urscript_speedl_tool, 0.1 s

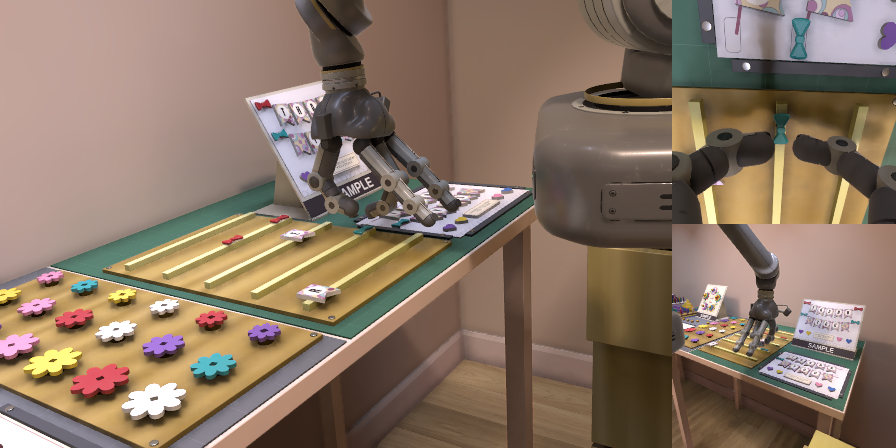R 11 285 950, 5 100 -3, 81 -6 -59, 14, tips 0 -20 158, 30 124 157, 0 17 161, -30 122 159. Camera 321, -3 30 95, 100 9 0

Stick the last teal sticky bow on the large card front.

speedl(in_tool([-0.001, -0.003, 0.045, 0.00, 0.00, 0.00]), a=5)
rq_move(231)
set_thumb([0.000, 0.000, 0.000])
set_index([0.000, 0.000, 0.000])
set_middle([0.000, 0.000, 0.000])
set_ring([0.000, 0.000, 0.000])
